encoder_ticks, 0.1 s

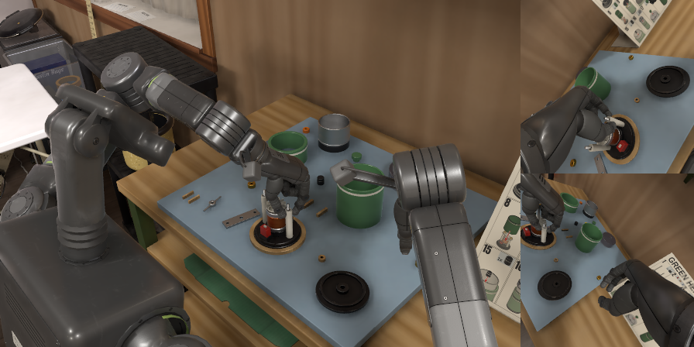R joints 112 68 -56 112 -81 93 -160, 449 -279 184, 0 1 -100, 88 47 0, 14, tips 15 32 124, 24 61 126, 6 61 125, -10 40 66, -21 39 59. L joints 126 23 -86 116 80 -79 72, 441 -32 102, 0 0 -100, -90 43 0, 3, tips 16 -33 124, 16 -58 125, 6 -45 63, -10 -43 56, -22 -41 51. Torso joints 149. Base. Camera -84 -587 745, 52 62 -59, 74 -67 -6
3327,2819,1409,3322,1124,3103,226,14,15,32,124,24,61,126,6,61,125,-10,40,66,-21,39,59,3478,2306,1068,3364,2961,1151,2863,3,16,-33,124,16,-58,125,6,-45,63,-10,-43,56,-22,-41,51,149,0,0,2048

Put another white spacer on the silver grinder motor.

3327,2819,1409,3322,1124,3103,227,14,15,31,124,24,61,126,6,61,125,-10,40,67,-21,39,60,3481,2306,1071,3362,2965,1149,2861,4,16,-32,124,16,-59,125,6,-45,62,-10,-43,56,-21,-41,52,149,0,0,2048
